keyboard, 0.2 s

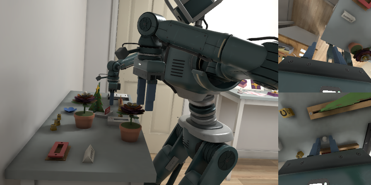R -128 349 1378, 0 100 0, -13 0 99, 28. L 30 160 653, 0 100 0, -34 0 94, 55. Base. Camera 367, 2 20 98, 100 -9 0

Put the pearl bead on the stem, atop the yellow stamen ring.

R> f2
